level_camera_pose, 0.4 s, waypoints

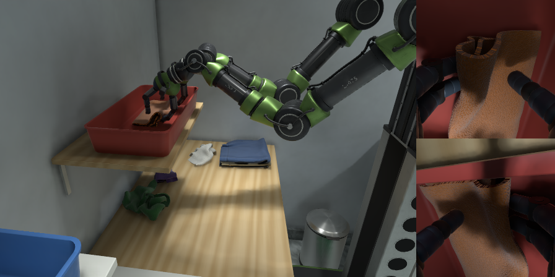R -156 344 1092, -39 92 6, 90 39 -22, 43, tips 0 -30 146, 12 30 146, -12 29 147. L -180 343 926, -38 92 4, -91 -38 13, 43, tips 0 31 145, 12 -29 146, -12 -30 146. Base. Camera 806, 0 43 90, 100 0 0
R461586523461592506590539478043t500500500i500500500m500500500 L455586481462592504409462513043t500500500i500500500m500500500 B500500500

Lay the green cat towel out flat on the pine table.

R466585522484599503596516477042m500499500 L460585481484599502402484514043
